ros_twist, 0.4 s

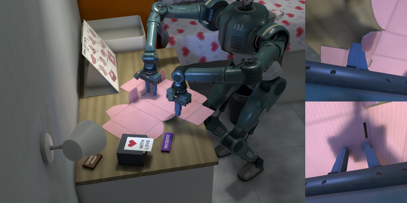R 524 -121 15, 2 0 -100, 32 -95 0, 36. L 538 154 57, 9 2 -100, 31 -95 0, 0. Base. Camera 1229 1227 1102, -37 -71 -60, -86 51 -7

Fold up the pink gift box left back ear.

right_twist: {linear: {x: 0.000, y: 0.000, z: 0.000}, angular: {x: 0.00, y: 0.00, z: 0.00}}
right_gripper: {position: 0.036}
left_twist: {linear: {x: 0.039, y: -0.127, z: 0.030}, angular: {x: -0.07, y: -0.02, z: 0.00}}
left_gripper: {position: 0.000}
cmd_vel: {linear: {x: 0.000, y: 0.000}, angular: {z: 0.000}}
